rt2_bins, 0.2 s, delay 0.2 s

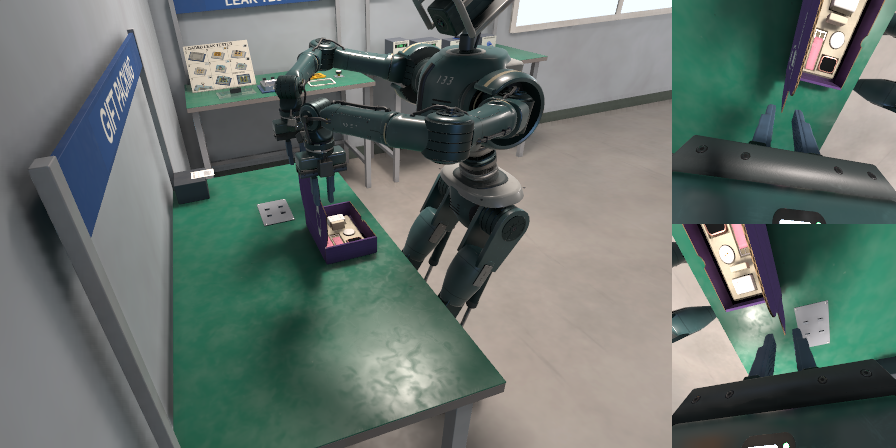R 487 -120 214, 0 0 -100, 100 0 0, 25. L 486 149 217, 1 0 -100, -100 -1 -1, 24. Base. Camera 717 1051 718, -23 -82 -53, -95 31 -6

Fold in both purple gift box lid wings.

0 128 129 113 128 129 128 236 129 128 112 128 128 129 235 128 128 128
